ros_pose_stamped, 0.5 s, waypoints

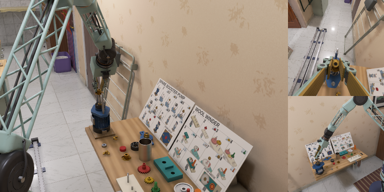R 956 183 293, 44 40 -80, 67 -74 0, 23. Base. Camera -425 -557 913, 87 29 -40, 32 -95 0
pose: {position: {x: 0.9560, y: 0.1832, z: 0.2926}, orientation: {x: -0.886, y: -0.341, z: -0.294, w: 0.114}}
gripper: {position: 0.0232}
base: {forward: 0.0000, left: 0.0000, turn_left: 0.000}

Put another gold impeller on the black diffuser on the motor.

pose: {position: {x: 0.9566, y: 0.1813, z: 0.2726}, orientation: {x: -0.883, y: -0.348, z: -0.293, w: 0.115}}
gripper: {position: 0.0156}
